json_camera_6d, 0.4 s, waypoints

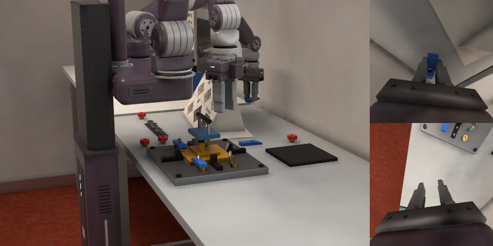R 102 -43 1490, 2 97 25, 67 -20 72, 34. L 270 -103 2392, 3 97 26, -80 -13 58, 24. Base. Camera 592, -1 -97 -26
{"right": {"position": [0.102, -0.043, 1.490], "rotation": [-0.746, -0.154, 0.648, 0.666, -0.197, 0.720], "gripper": 0.034}, "left": {"position": [0.270, -0.103, 2.392], "rotation": [-0.597, 0.224, -0.770, -0.802, -0.132, 0.583], "gripper": 0.024}, "base": [0.000, 0.000, 0.000]}

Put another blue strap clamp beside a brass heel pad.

{"right": {"position": [0.102, -0.042, 1.490], "rotation": [-0.746, -0.154, 0.648, 0.666, -0.198, 0.720], "gripper": 0.034}, "left": {"position": [0.313, -0.063, 2.265], "rotation": [-0.889, 0.132, -0.438, -0.457, -0.212, 0.864], "gripper": 0.000}, "base": [0.000, 0.000, 0.000]}
